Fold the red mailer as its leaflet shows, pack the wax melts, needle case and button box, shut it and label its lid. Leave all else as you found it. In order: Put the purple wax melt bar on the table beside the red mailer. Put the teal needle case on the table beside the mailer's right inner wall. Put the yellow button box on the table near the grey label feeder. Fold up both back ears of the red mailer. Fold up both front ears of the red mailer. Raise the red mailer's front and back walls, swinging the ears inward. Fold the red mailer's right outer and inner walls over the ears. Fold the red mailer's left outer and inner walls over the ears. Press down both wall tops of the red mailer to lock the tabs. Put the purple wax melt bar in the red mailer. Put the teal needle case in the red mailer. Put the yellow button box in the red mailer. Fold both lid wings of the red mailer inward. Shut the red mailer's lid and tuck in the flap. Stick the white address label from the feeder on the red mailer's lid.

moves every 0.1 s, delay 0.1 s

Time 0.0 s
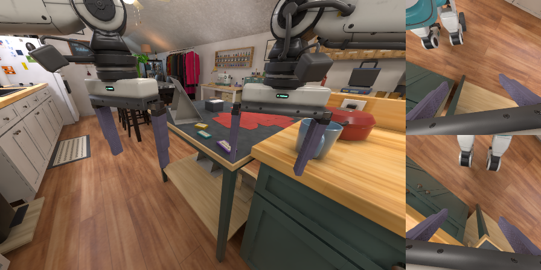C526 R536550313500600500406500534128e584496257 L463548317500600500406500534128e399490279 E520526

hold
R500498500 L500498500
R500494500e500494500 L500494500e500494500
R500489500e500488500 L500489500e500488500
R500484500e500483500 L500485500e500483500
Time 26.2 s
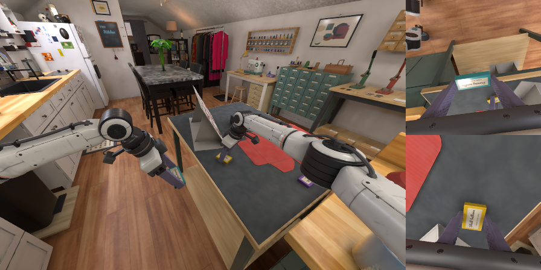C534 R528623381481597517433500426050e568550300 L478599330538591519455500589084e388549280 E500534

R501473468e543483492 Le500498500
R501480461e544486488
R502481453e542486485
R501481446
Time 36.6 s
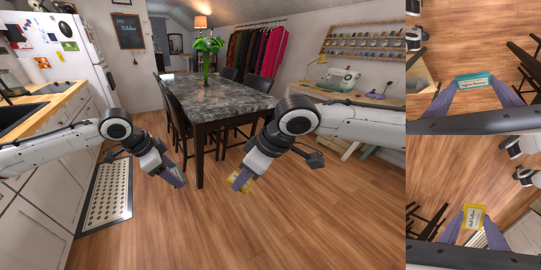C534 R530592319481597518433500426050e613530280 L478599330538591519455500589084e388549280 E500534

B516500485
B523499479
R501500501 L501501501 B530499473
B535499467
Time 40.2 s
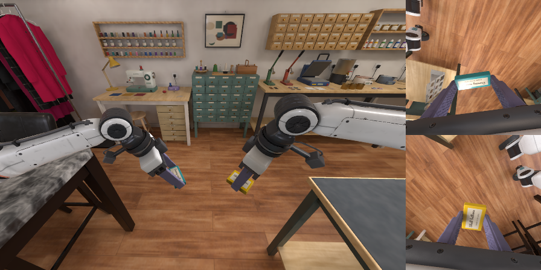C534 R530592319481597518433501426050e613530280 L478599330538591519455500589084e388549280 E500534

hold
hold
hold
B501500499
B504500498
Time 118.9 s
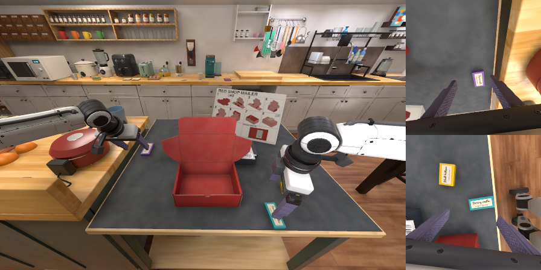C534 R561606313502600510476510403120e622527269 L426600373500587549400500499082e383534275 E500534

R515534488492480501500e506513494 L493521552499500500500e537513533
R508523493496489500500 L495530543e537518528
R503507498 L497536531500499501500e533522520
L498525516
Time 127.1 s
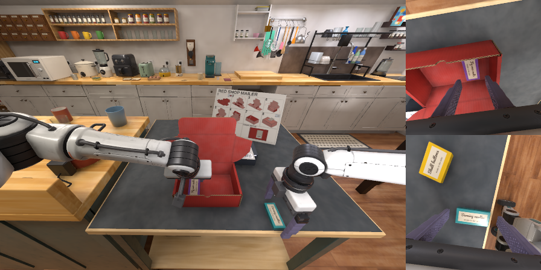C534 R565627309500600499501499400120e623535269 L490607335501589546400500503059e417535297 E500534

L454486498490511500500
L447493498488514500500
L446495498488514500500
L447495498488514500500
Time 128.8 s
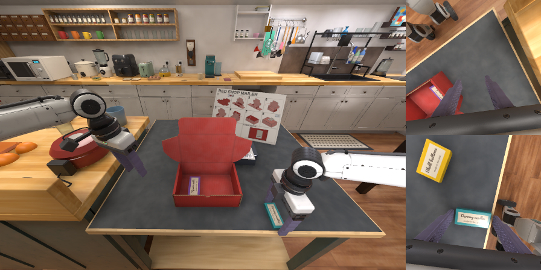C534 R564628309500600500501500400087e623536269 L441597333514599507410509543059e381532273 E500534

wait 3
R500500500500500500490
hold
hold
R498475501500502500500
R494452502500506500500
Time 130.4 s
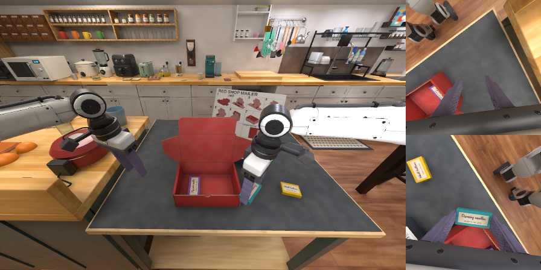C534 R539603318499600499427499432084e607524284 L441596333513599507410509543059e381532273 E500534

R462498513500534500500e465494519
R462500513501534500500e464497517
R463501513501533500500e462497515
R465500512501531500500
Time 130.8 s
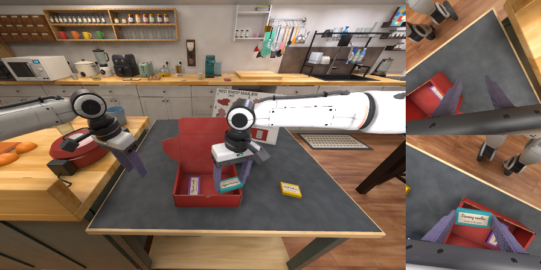C534 R522602323500600499402500478084e591521292 L441597333513599507410509543059e381532273 E500534

R479499507501519500500
R493500502
hold
hold
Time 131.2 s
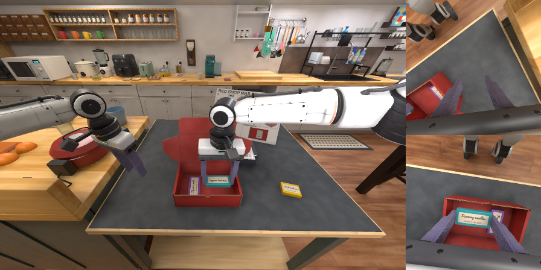C534 R514602326500600500400500501084e581520296 L441596333514599507410509543059e381532273 E500534

R500520500500500500500
R501541499
R501549500
R500545500e495521505
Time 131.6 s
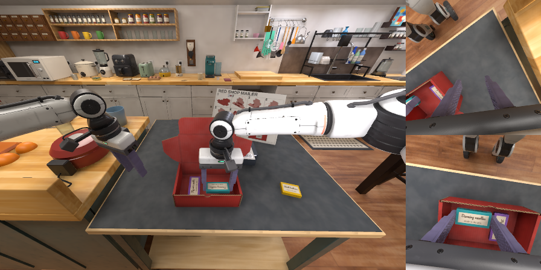C534 R514614326500600499400500501084e581525297 L441596333514599507410509543059e381532273 E500534

R500534499e496514503
R500520500501500500512
R501509500
hold
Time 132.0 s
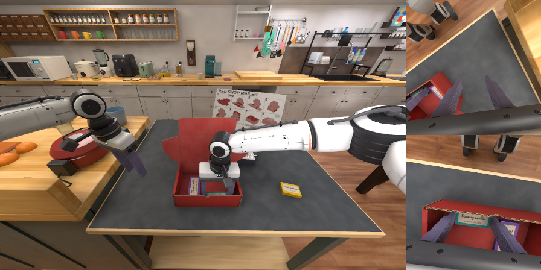C534 R514627326500600500400500501084e579532298 L441597333514599507410509543059e381532273 E500534

hold
R500500500
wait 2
R499473500
R501448501500499500490
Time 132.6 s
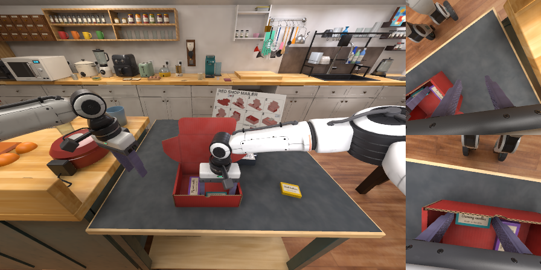C534 R514627326500600500400500501096e579533298 L441597333514599507410509543059e381532273 E500534

R510443502500495500500e514471491
R521453502499490500500e522477488
R539470504499482501500e535488484
R555486505500475501500e545498480
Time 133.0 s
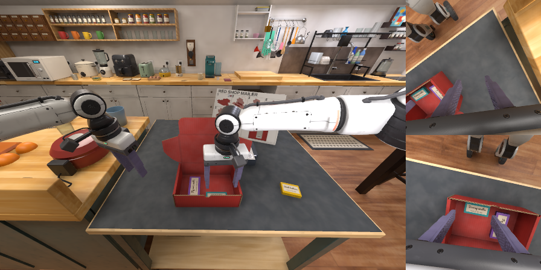C534 R519605327500600500400500493086e585522295 L441597333514599507410509543059e381532273 E500534

R561493505500473500500e546504477
R561494506500472500500e542505475
R560498506500471500500e538507474
R561503506500471499500e533509475
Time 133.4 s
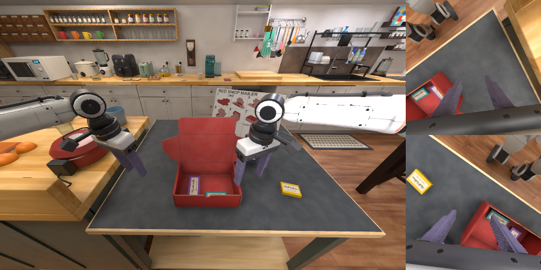C534 R544600329498600500411498454086e605522284 L441596333514599507410509543059e381532273 E500534

R561509506500472499500e529512476
R560513506501472499500e525512477
R560515505501471498500e521510478
R558517505500472498500
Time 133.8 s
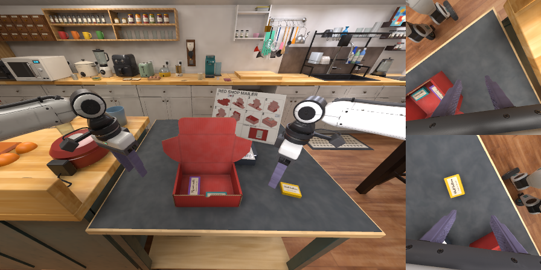C534 R572603331498600500439499421086e619527273 L441597333514599507410509543059e381532273 E500534

R548527504500477499500
R535534503500483499500
R519524502500491498500
hold
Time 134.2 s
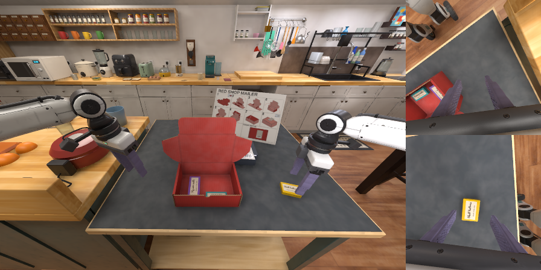C534 R593615333499600499470499404086e625533267 L441596333514599507410509543059e381532273 E500534

hold
hold
R495515502
R492528504500501500500
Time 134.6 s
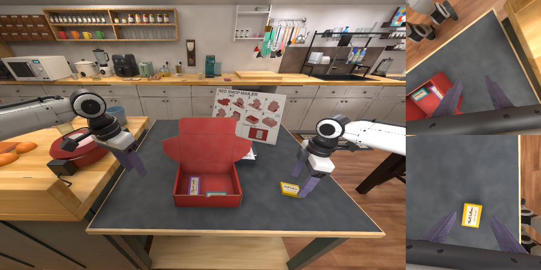C534 R594617333501600499473500404086e625534267 L441596333514599507410509543059e381532273 E500534

R494527503
R498518502
R500509500
hold
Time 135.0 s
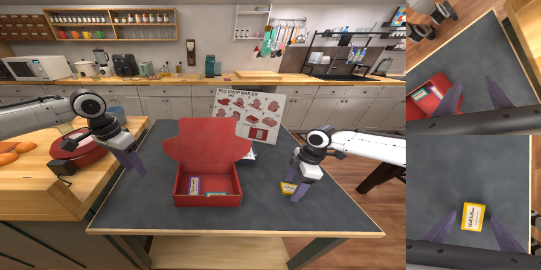C534 R592627334501600499472499404086e623538270 L441596333514599507410509543059e381532273 E500534

R500500500
hold
R500500500500500501460
R500500500500500500460e500495499
R500500500500500500460
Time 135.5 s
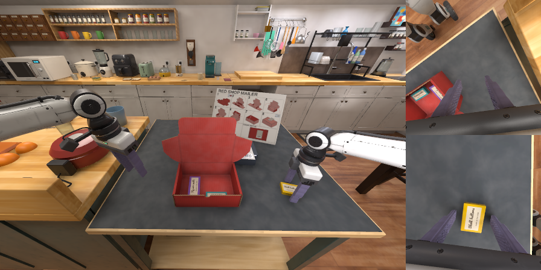C534 R592628334500600499472499404086e623538270 L441596333514599507410509543059e381532273 E500534

R499499500500500500469
R500500500
hold
hold
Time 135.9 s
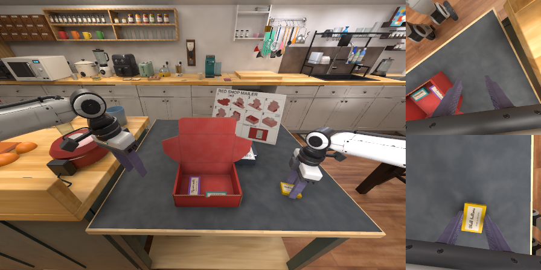C534 R592628334500600499472500404050e623537270 L441597333514599507410509543059e381532273 E500534

hold
R500500500500500500490
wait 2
R497474499500501500500
R490450497500504500500
R473452491500513501500
R456467485499522501500e495485504
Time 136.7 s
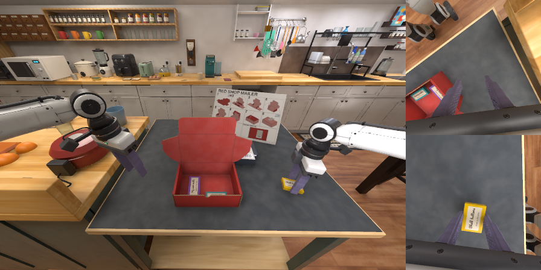C534 R590617334500600500469500405050e623534268 L441597333514599507410509543059e381532273 E500534

R446477483499526501500e489484511
R443481483499527501500
R442485491499528501500
R440490501499528501500
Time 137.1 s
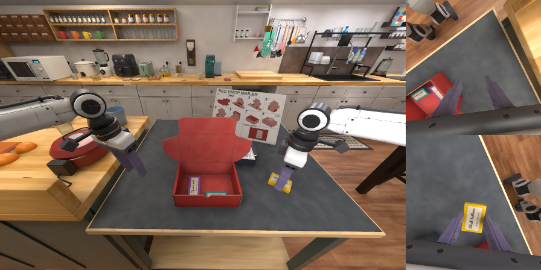C534 R568605327499600500436500423050e619527272 L441597333514599507410509543059e381532273 E500534

R440495511499528501500e459491534
R441499518499528500500e453492533
R442500522500528500500e448495531
R443500523501527500500e447498526
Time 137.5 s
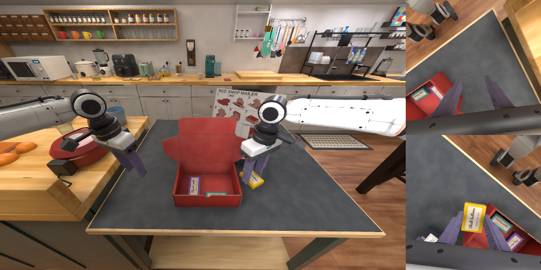C534 R542602331499600499410499457050e601523287 L441596333513599507410509543059e381532273 E500534

R443500523501527500500e444500522
R447500521501525499500
R467500513501516500500
hold
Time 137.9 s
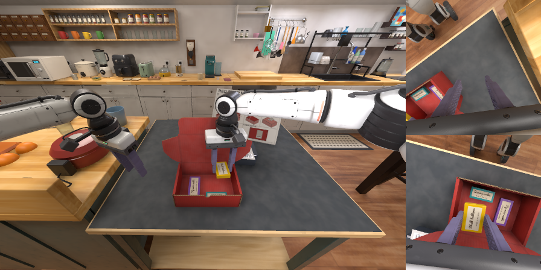C534 R517602340501600498400501496050e576523298 L441597333513599507410509543059e381532273 E500534

hold
hold
R500500500
hold
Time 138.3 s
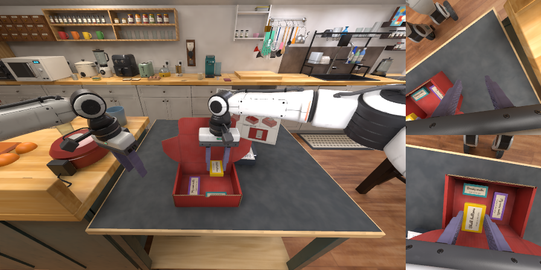C534 R514602342500600500400500501050e574524298 L441597333514599507410509543059e381532273 E500534

R501511500
R501531500
R500545500
R500548501e495523504
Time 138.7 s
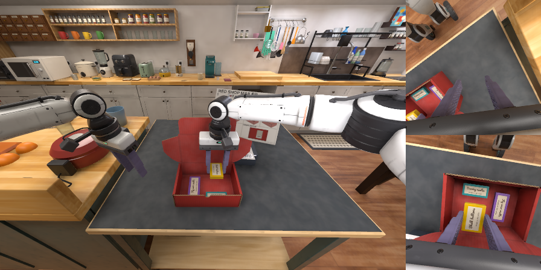C534 R514609342500600499400500501050e574527299 L441597333514599507410509543059e381532273 E500534

R500540500e494517503
R500526500
R500514500501500500513
hold
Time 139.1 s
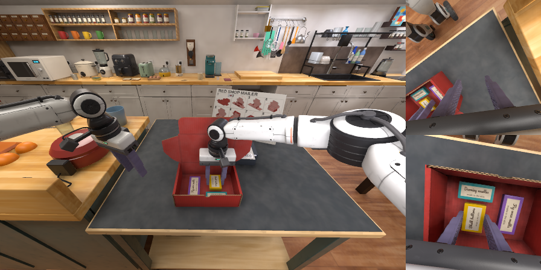C534 R514625342500600499400500501050e572535300 L441596333514599507410509543059e381532273 E500534

hold
hold
hold
R501500500
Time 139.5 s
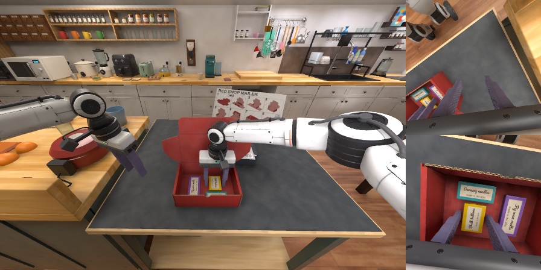C534 R514627342500600500400500501063e572536300 L441596333514599507410509543059e381532273 E500534

hold
R500500500
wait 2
R500475500 L503489521503505496503
R501450500 L506478541506510493500
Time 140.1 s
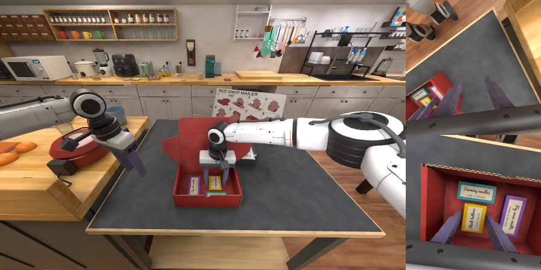C534 R514627342500600500400500501063e572536300 L441596333514599507410509543059e381532273 E500534

R506443501500498501500e512470494 L508475547506511492500
R514449500501495502500e520472491 L509478547506511492500
R532462500503490504500 L512487548505507495500
R547477499505485505500 L515497546503503498500
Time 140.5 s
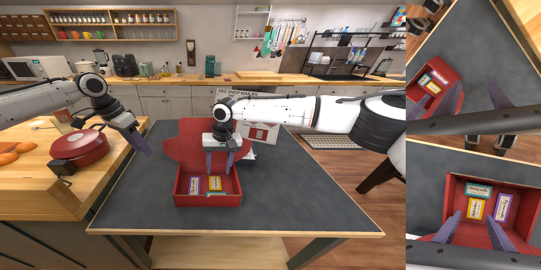C534 R517604342498600501400498497063e578524297 L445587353527596511420516558059e389531281 E500534

R554482502506483507500 L512501529
R553482505506482507500e553501471
R551481510506482506500e542503473 Le498496498
R549482517505482506500e532506477 L499499500501500500500
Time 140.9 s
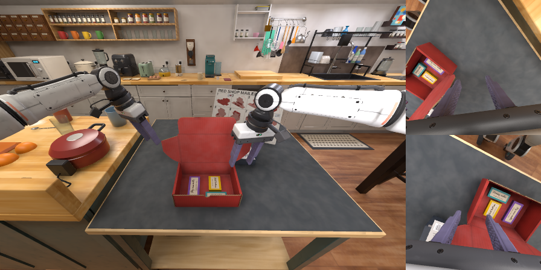C534 R539595343487599509405490472063e603522286 L449586365529595512422516560062e399532288 E500534

R549483523505482507500 L500500501
R545484527506484506500
R526490537505488504500
R506497544503492502500
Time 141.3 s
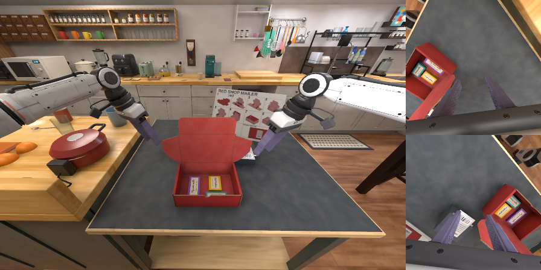C534 R561587352474596513417484447063e614526278 L449586365529595513422515561062e398531288 E500534

R498502530
R498501510
hold
hold
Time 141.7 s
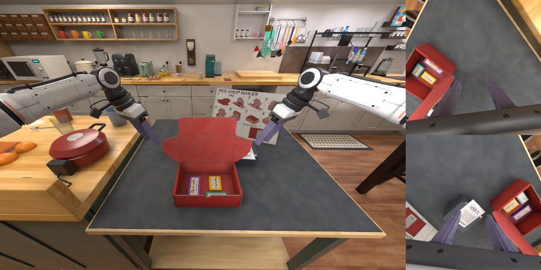C534 R563586364471595512421483441063e607528285 L449586365529595513422516561062e399531288 E500534

R493501497 L508500496
R487501492e503496497 L514500490
R489500487e507495493 L512500486
R493499484 L507500484
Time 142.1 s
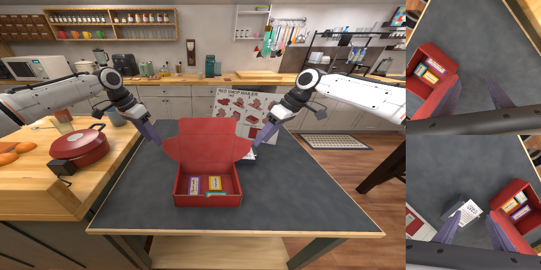C534 R560586362471595513421484441063e607527284 L452586363529595513422515561062e398530288 E500534

R493501481500499501500 L507501482500501499500
R489501479500497501500 L510501480500503499500
R483502478501493500500 L516502479501508500500
R478502481503488499500 L521502481503512501500
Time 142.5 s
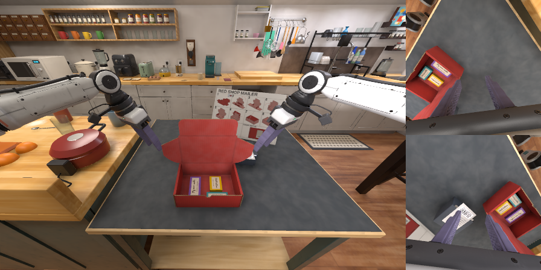C534 R558586355472595513422485439062e613527280 L454586355529595513423514562061e393531284 E500534

R479503489503484499500 L521503488503516501500
R481502495503482500500 L519502494503518500500
R483501499504482501500e495502505 L517501498504518499500
R485500501504482502500e495500504 L515501501504518498500
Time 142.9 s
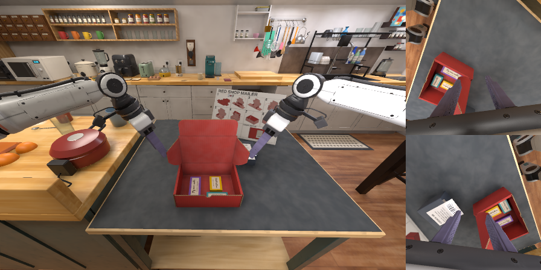C534 R549587349470595512437490423063e613527280 L462586350530595511439510579062e394531285 E500534

R485500502505482503500 L515500502505518497500
R484499502505483504500 L515500502505517496500e504502503
R484499502505483505500 L516500502505517495500
R483499503505483506500 L516500503505516495500
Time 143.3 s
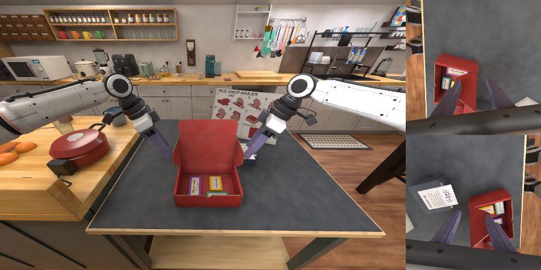C534 R543587349464593509461494408063e610528282 L469586350537593509463506593062e396533287 E500534

R481500502505484507500 L519500501505516493500
R479499500506485508500 L521500500506515492500
R477499499507486509500 L523499499507514491500
R477499499506487509477 L523498499506513491478
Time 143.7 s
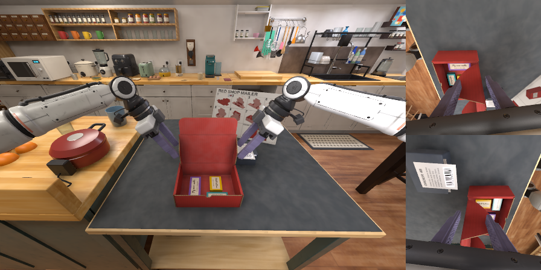C534 R535586350453588506487499401063e609533284 L477586350548588505488501599062e398537289 E500534

R484499503504492506500 L516499503504508494500
R492499508501498503460 L508500507502502498460
R497500508500500501460 L504499508500500499460
R498500507500501500460 L503499507500500500460
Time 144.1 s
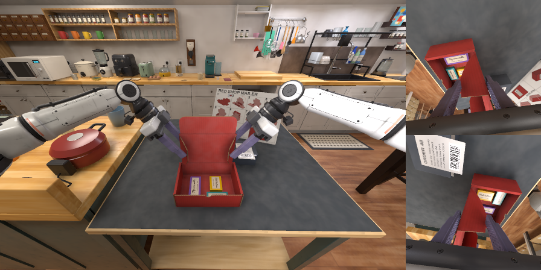C534 R528586351444583504500504400063e606536286 L484586351556583504501495600054e401540290 E500534

R499500505500501500460 L501500505500499500468
R500500503500500500490 L500500503
R500500502501500500490 L500500502
R500500502501501500490 L500501502
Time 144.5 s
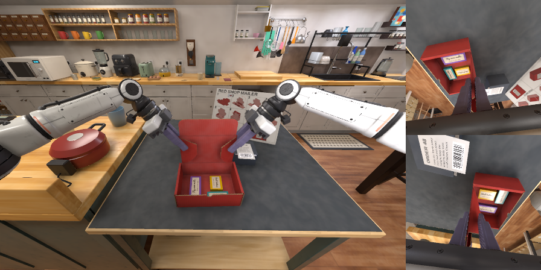C534 R527586354444583504499504400020e604536287 L485585354556583504501495600007e403540291 E500534

R499500501500501500495
R500500502500500500495 L500500503
Re499496501
hold
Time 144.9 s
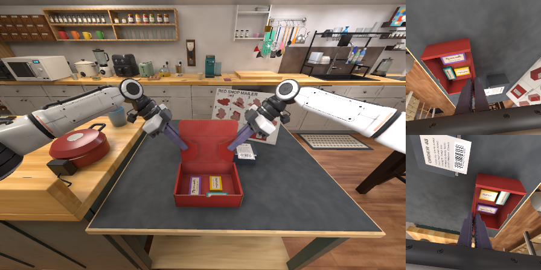C534 R527586354444583504500505400006e604537288 L485585354556583503502495600006e403540292 E500534

hold
R500500500500502500490
hold
hold
